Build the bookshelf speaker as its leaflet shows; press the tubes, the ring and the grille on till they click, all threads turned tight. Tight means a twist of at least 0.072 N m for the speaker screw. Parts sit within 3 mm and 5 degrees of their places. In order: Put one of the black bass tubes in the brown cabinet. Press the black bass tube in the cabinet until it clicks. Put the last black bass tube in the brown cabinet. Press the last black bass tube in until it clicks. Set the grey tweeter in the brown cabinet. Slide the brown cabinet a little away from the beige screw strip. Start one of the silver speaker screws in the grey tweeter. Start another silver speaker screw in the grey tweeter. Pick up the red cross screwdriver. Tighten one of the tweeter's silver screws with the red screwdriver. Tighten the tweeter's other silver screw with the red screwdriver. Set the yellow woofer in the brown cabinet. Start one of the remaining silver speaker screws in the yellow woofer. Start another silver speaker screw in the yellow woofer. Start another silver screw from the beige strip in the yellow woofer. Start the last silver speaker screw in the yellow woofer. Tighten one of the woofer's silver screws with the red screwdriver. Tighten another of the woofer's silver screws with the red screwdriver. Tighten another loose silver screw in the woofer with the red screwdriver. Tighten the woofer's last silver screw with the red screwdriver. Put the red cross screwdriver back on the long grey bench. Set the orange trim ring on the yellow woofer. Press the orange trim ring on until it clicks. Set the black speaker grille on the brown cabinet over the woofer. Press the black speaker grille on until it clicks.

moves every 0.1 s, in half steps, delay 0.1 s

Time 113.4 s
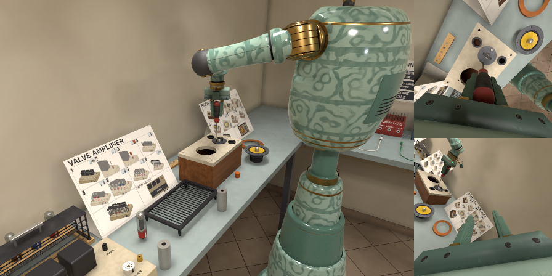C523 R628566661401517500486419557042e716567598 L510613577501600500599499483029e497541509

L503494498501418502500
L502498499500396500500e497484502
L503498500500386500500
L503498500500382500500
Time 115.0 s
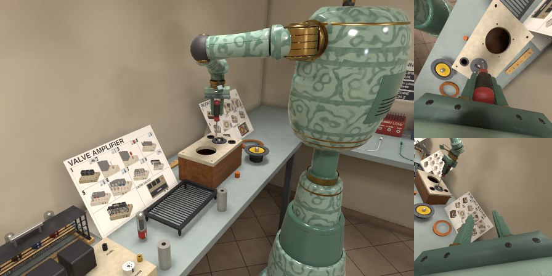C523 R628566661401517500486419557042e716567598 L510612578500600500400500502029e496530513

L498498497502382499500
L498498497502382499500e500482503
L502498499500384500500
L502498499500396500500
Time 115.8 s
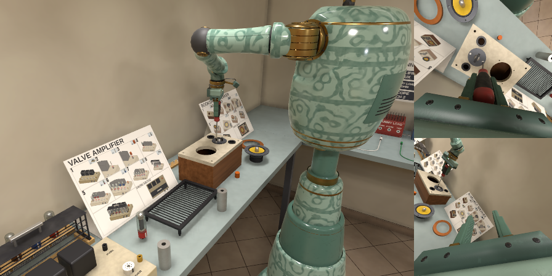C523 R628566661401517500486419557042e716567598 L509612578500600500482500402029e496524515

hold
hold
L502504499500500500500
L500510497500506500500
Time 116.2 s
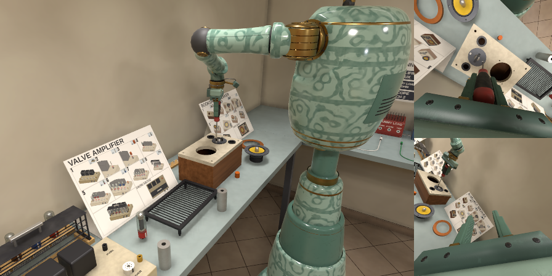C523 R628566661401517500486419557042e716567598 L509613578500600500482500402029e496525515

L499508498500542500500
L500504500500580500500
L501502502498604501500e501512502
L500502500500614500500
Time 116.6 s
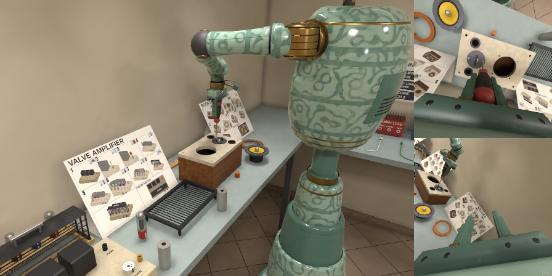C523 R628566661401517500486419557042e716567598 L510614578500600500445500416029e496527515

L500502500500620500500
L502502499500620500500
L502502499500620500500
L502502499500620500500
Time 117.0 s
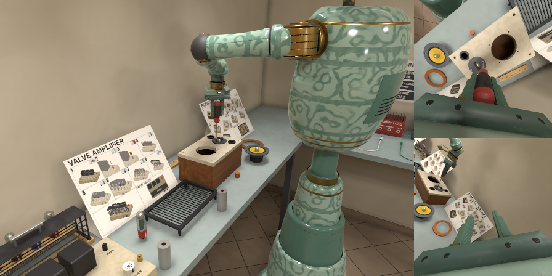C523 R628566661401517500486419557042e716567598 L510614578500600500401500489029e496530514

L502502499500620500500e500512497
L502502499500618500500
L502502499500620500500
L500502497500620500500
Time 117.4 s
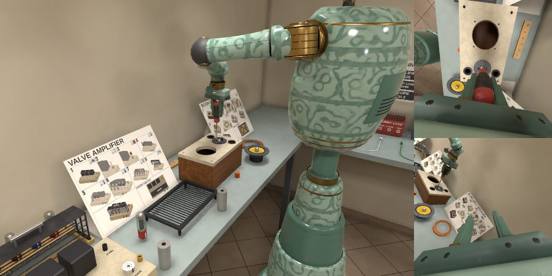C523 R628566661401517500486419557042e716567598 L510614578500600500429500571029e496533512

L500502497500620500500
L500502497500618500500
L500502497500618500500
L500502497500618500500e501508494
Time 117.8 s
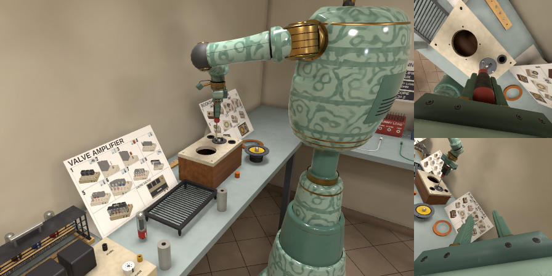C523 R628566661401517500486419557042e716567598 L510614578500600500511500599029e496536511

L499502498500618500500
L499502498500620500500
L499502496501618502500
L500502497501616502500
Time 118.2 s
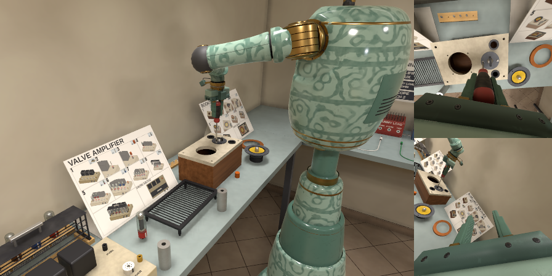C523 R628566661401517500486419557042e716567598 L510614578501600500584500554029e496538510

L497502500500604500500
L500500500498588501500
L497496500500552500500
L499490498500512500500
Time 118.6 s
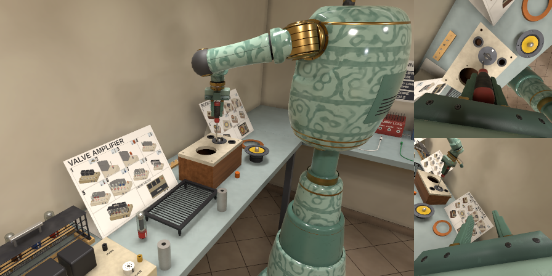C523 R628566661401517500486419557042e716567598 L510614577500600500599500486029e497541509

L500490500500460500500
L502494499500418500500e497482505
L503498500500396500500
L503498500500386500500
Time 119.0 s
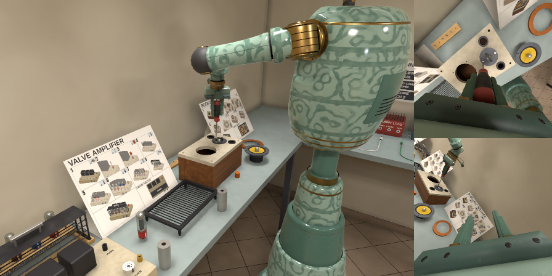C523 R628566661401517500486419557042e716567598 L510613577501600500597499524029e496539509

L503498500500384500500
L503498500500382500500
L502498499500382500500
L501498502500382500500
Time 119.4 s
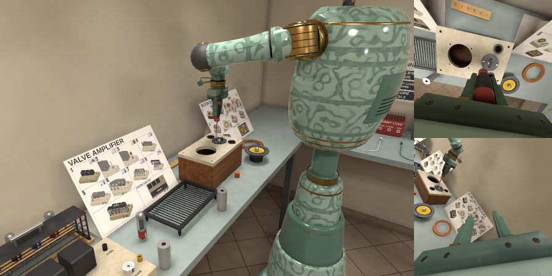C523 R628566661401517500486419557042e716567598 L510613578500600500544500590029e496537510

L500500500502382499500e499482508
L499500498502382499500
L498498501499382498500
L498498501499382498500
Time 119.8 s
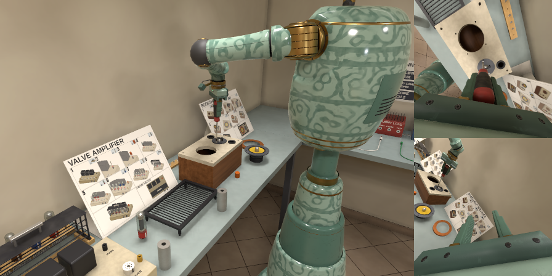C523 R628566661401517500486419557042e716567598 L510613578500600500458500591029e496533511

L500498500500382500500
L500498500500382500500
L500500500500382500500
L499498498502382499500e499478506
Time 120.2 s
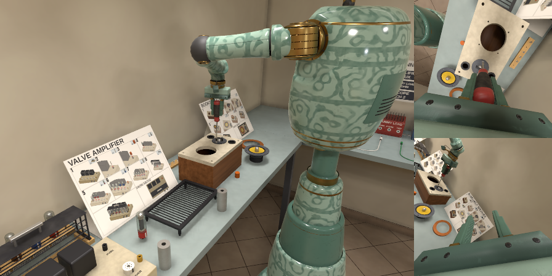C523 R628566661401517500486419557042e716567598 L510612578500600500403500524029e496531513

L499498498502382499500
L500498500500382500500
L499500498499380498500
L499498496502382499500
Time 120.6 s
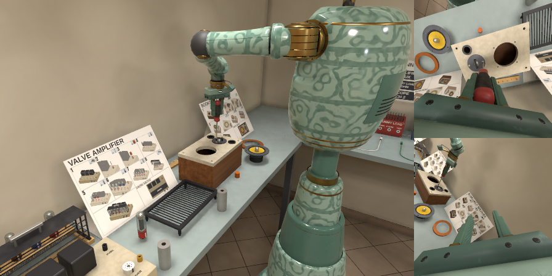C523 R628566661401517500486419557042e716567598 L510612578500600500420500440029e496527514

L499498498500396500500
L499498498500414500500
L502500499500448500500
hold
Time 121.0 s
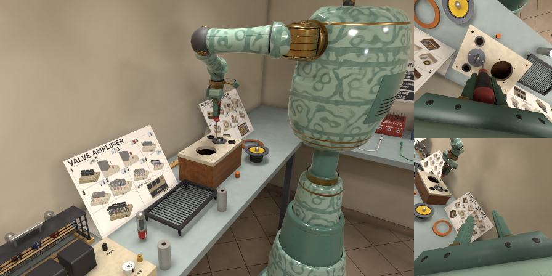C523 R628566661401517500486419557042e716567598 L509613578500600500479500402029e496524515

hold
L500498500
hold
L500504500
L500510500500506500500
